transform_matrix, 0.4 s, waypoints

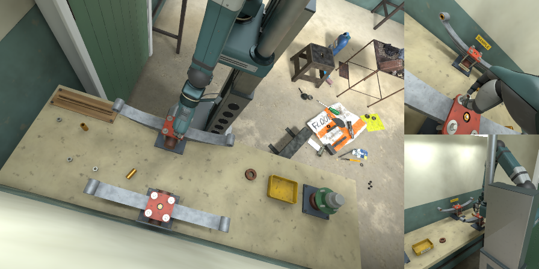R 120 444 164, 1 -1 -100, 16 99 -1, 5, tips 15 32 124, 16 60 125, 7 45 64. Base. Camera 112 741 866, -9 -41 -91, -95 -24 21
matrix: -0.987 0.158 0.005 0.120 0.158 0.987 -0.010 0.444 -0.007 -0.010 -1.000 0.164; gripper: 0.005; thumb: 0.015 0.032 0.124; index: 0.016 0.060 0.125; middle: 0.007 0.045 0.064
base: 0.000 0.000 0.000

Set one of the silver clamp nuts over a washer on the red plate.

matrix: -0.988 0.152 0.005 0.119 0.152 0.988 -0.007 0.444 -0.006 -0.006 -1.000 0.152; gripper: 0.000; thumb: 0.015 0.038 0.122; index: 0.017 0.054 0.123
